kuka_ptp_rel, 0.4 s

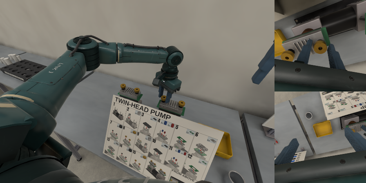R joints 135 35 -103 98 -52 98 -118, 394 -136 477, 0 0 -100, 0 100 0, 110. L joints 94 26 -100 79 95 -83 23, 535 127 214, 0 0 -100, 48 88 0, 37. Torso joints 448. Base. Head 29 40. Camera 104 41 606, 67 37 -64, 48 -88 0

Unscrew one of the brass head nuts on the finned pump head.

R: PTP_REL {A1 0.14, A2 -0.10, A3 0.09, A4 -0.33, A5 0.14, A6 0.27, A7 -0.11}
L: PTP_REL {A1 -0.23, A2 0.16, A3 0.73, A4 0.06, A5 -0.29, A6 -0.45, A7 -47.12}
SET_torso({t1 -2.2})
